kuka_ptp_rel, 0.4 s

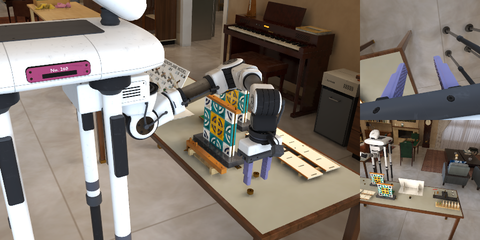R joints -2 106 75 118 69 96 -30, 440 -346 310, 0 2 -100, -100 0 0, 48. Torso joints 681. Base. Camera -163 -996 883, 44 79 -43, 88 -48 2

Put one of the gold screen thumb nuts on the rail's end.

PTP_REL {A1 -4.42, A2 -0.18, A3 1.18, A4 1.88, A5 0.52, A6 -1.53, A7 -6.67}
